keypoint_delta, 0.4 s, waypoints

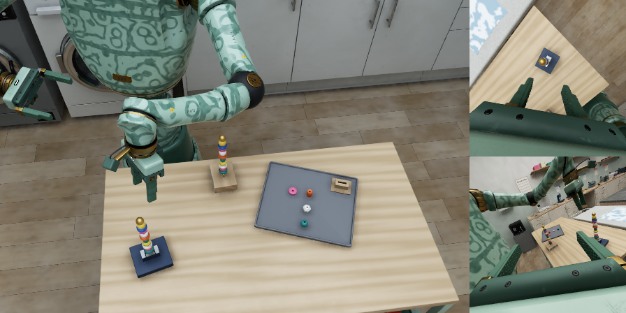R -461 887 861, 96 7 -25, -26 14 -96, 110. L -209 923 604, -8 98 -19, -61 10 79, 57. Base. Camera 1204, 0 80 60, 100 0 0

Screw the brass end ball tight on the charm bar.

R500499500501500501501500501 L512494551482495463510489477 B500500500
